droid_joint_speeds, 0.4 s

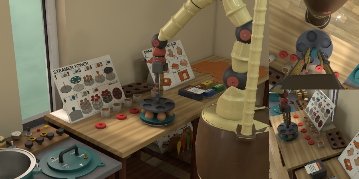R joints 15 -9 33 114 0 41 166, 422 -107 155, 0 0 -100, 2 100 0, 30. Torso joints 226. Base. Camera 76 1824 928, 22 -91 -36, -97 -24 0

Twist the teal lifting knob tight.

[0.00, 0.00, 0.00, 0.00, 0.00, 0.00, 0.01, 0.69, 0.000, 0.000, 0.000, 0.000]
